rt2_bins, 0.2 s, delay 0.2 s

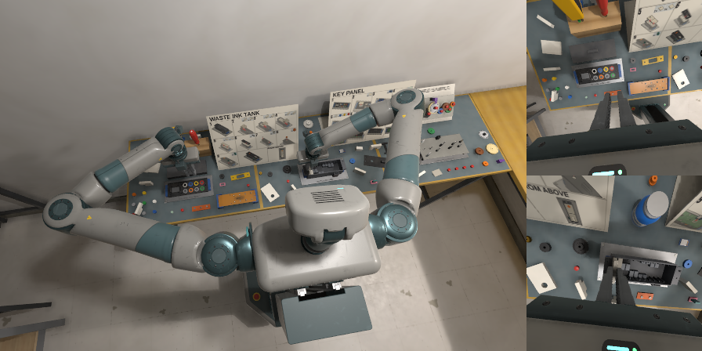R 462 -160 87, 4 -8 -100, 0 -100 8, 8. L 446 370 261, 0 0 -100, 0 -100 0, 16. Base. Camera -24 137 1265, 38 -5 -92, -16 -99 -1

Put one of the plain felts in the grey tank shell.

0 128 128 126 128 128 128 255 128 128 128 128 128 128 224 128 128 128
